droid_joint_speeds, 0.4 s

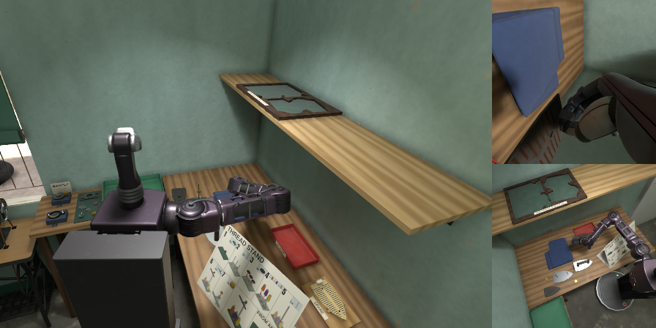R joints 92 76 -112 115 24 -64 27, 491 -413 223, 15 -73 -67, 95 30 -11, 9, tips 13 29 105, 21 51 106, 6 51 105, -9 36 47, -18 35 43. Torso joints 748. Base. Camera -579 -241 1048, 85 -11 -51, -8 -99 8

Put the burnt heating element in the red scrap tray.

[0.00, 0.00, 0.00, 0.00, 0.00, -0.01, 0.00, 1.00, 0.000, 0.000, 0.000, 0.000, 0.000, 0.000, 0.000, 0.000, 0.000, 0.000, 0.000, 0.000, 0.000, 0.000, 0.000, 0.000, -0.041, -0.060, 0.025]
